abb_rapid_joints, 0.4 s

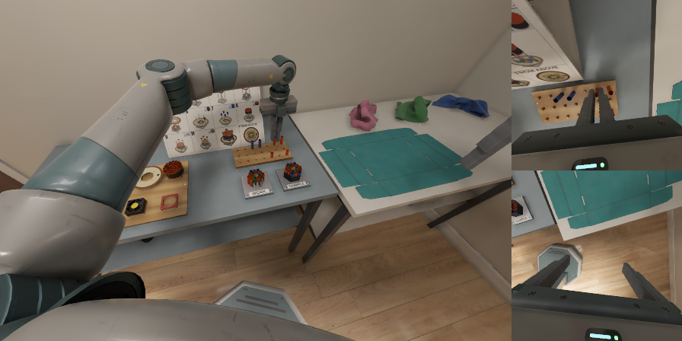R joints -9 126 18 115 125 -82 31, 447 -434 264, 0 0 -100, 0 -100 0, 128. L joints 95 12 -97 67 -83 86 -102, 722 44 57, 0 0 -100, 41 -91 0, 9. Torso joints 610. Base. Head 11 49. Camera 132 13 512, 64 12 -75, 19 -98 0
T_ROB_R: MoveAbsJ [-8.8,125.6,18.4,114.8,125.0,-81.7,30.8], vmax, fine, tool0;
T_ROB_R: g_MoveTo 128.0;
T_ROB_L: MoveAbsJ [94.9,12.3,-97.2,67.0,-83.3,86.0,-101.7], vmax, fine, tool0;
T_ROB_L: g_MoveTo 9.4;
Set_torso [609.7];
Set_base [0.0,0.0,0.0];
Set_head [10.8,48.8];

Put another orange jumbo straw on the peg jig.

T_ROB_R: MoveAbsJ [-8.7,125.6,18.3,114.8,125.0,-81.7,30.8], vmax, fine, tool0;
T_ROB_L: MoveAbsJ [95.2,12.3,-97.1,67.1,-83.2,86.2,-101.7], vmax, fine, tool0;
T_ROB_L: g_MoveTo 8.0;
Set_base [0.1,0.0,0.0];
